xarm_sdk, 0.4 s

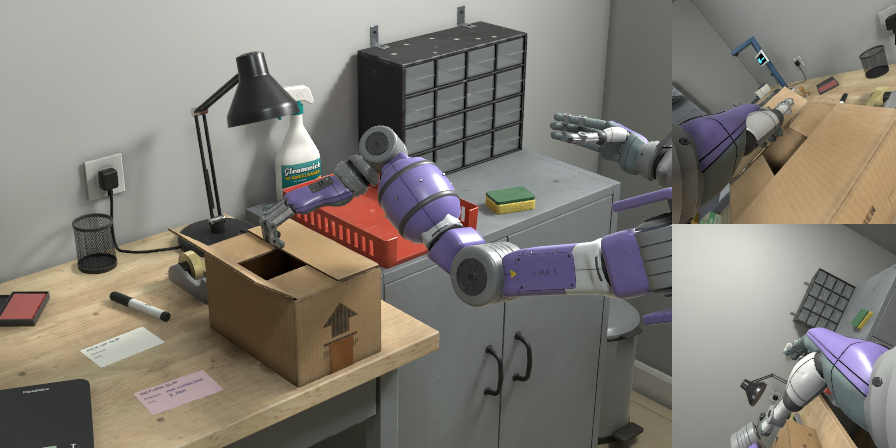R 475 36 357, 48 86 17, 87 -48 -8, 96, tips 15 -12 123, 21 106 124, 4 106 125, -13 107 122. L 628 477 184, 6 26 -96, -22 -94 -27, 0, tips 65 -96 79, 23 -81 106, 5 -85 112, -13 -81 108. Camera -928 1204 998, 81 -42 -41, -47 -88 -2
right.set_servo_cartesian([475.5, 35.9, 357.4, -24.0, -79.0, -95.0])
right.set_gripper_position(850)
right.move_thumb(14.9, -12.0, 123.1)
right.move_index(21.1, 105.6, 124.2)
right.move_middle(3.9, 106.3, 125.3)
right.move_ring(-12.6, 106.7, 121.6)
left.set_servo_cartesian([628.1, 476.9, 184.0, -164.4, 0.0, -13.2])
left.set_gripper_position(0)
left.move_thumb(64.5, -96.4, 78.8)
left.move_index(22.9, -81.3, 105.7)
left.move_middle(4.6, -85.0, 112.0)
left.move_ring(-13.2, -81.5, 108.1)

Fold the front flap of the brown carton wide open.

right.set_servo_cartesian([475.4, 35.9, 357.4, -23.9, -79.1, -95.2])
left.set_servo_cartesian([627.7, 474.8, 164.9, -164.4, 0.0, -13.2])
left.move_thumb(64.2, -95.7, 79.7)
left.move_index(22.9, -80.3, 104.7)
left.move_middle(4.6, -84.0, 111.0)
left.move_ring(-13.6, -78.4, 105.4)
